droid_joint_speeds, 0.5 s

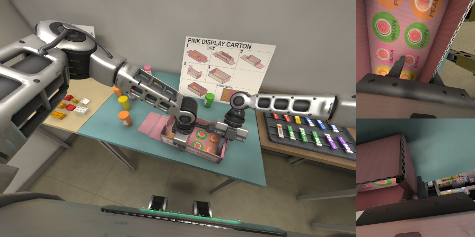R joints 78 39 -107 95 112 -78 65, 318 -144 26, -54 16 -82, -28 -96 0, 10. L joints 93 9 -122 103 86 -59 -12, 345 8 15, 0 0 -100, -96 27 0, 54. Torso joints 415. Base. Head 6 52. Camera 110 9 482, 62 6 -79, 10 -99 0

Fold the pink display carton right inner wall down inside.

[0.07, 0.10, 0.03, 0.14, 0.00, -0.04, 0.06, 0.93, 0.16, 0.07, 0.11, 0.17, 0.08, -0.11, 0.03, 0.32, 0.002, 0.000, 0.000, 0.000, 0.00, 0.00]
